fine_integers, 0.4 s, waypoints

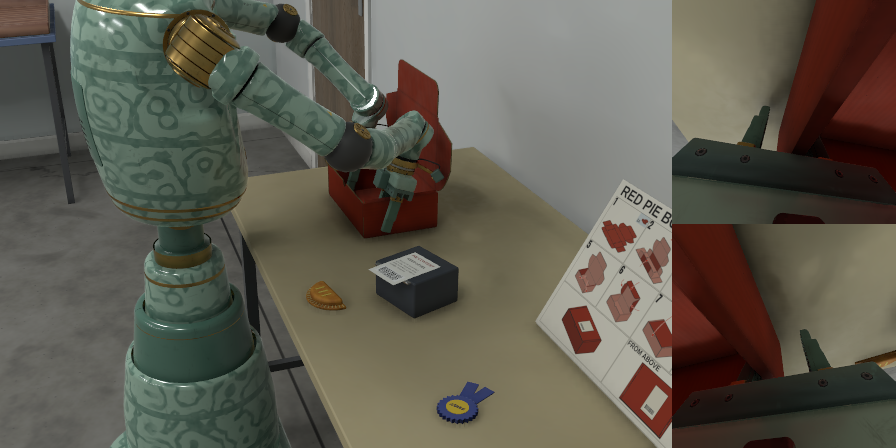R 428 -92 821, -34 -5 -94, -1 -100 5, 45. L 437 188 803, -29 0 -96, -2 -100 0, 40. Base. Camera -166 -1721 1638, 26 87 -43, 95 -30 -2
42775,-9227,82100,30469,-279,-5252,4450,43694,18821,80294,-31075,322,4531,3965,0,0,0

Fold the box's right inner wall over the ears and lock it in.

42993,-9982,81707,30429,-284,-5280,4401,43186,19129,79131,-30826,305,5509,3965,3,11,6
